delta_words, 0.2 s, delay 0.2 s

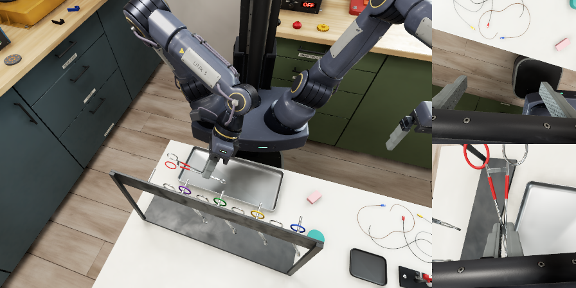R -42 632 355, -40 82 -41, -4 43 90, 7. L 452 512 348, 0 100 0, -99 0 12, 110. Camera 730, -2 82 58, 100 3 0

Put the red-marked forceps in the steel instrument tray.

R right 23 down 19 away 4 tipaway 7 cw 9 tipright 14 close 7 L right 0
